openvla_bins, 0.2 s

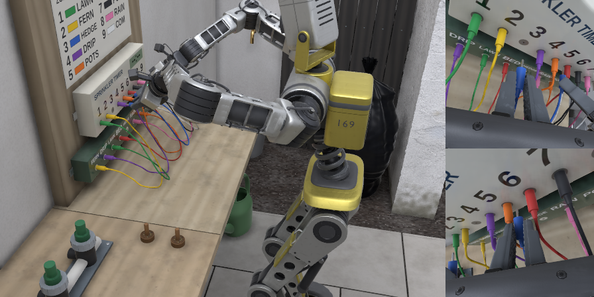R -260 -179 1606, -77 62 17, 20 -2 98, 11. L -255 -133 1477, -62 31 73, 21 -82 53, 11. Base. Camera 909, 0 -85 -53

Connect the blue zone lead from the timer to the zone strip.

127 157 141 127 128 128 1 119 124 135 128 128 128 1 128 128 128
